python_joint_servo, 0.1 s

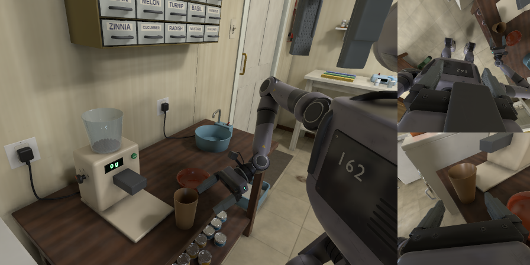R joints 22 92 -87 134 -66 -42 -53, 331 -307 776, 86 30 -40, 33 -94 0, 94. L joints 162 -7 -113 56 -14 110 -119, 277 -33 1258, 0 0 -100, 0 -100 0, 94. Torso joints 293. Camera 490 253 1282, -18 -89 -43, -98 16 7
right.servo_j([0.391, 1.606, -1.521, 2.346, -1.152, -0.731, -0.922])
right.gripper.move(0.094)
left.servo_j([2.836, -0.123, -1.979, 0.980, -0.247, 1.916, -2.073])
left.gripper.move(0.094)
torso.move(0.293)

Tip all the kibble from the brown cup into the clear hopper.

right.servo_j([0.424, 1.543, -1.478, 2.308, -1.051, -0.693, -0.996])
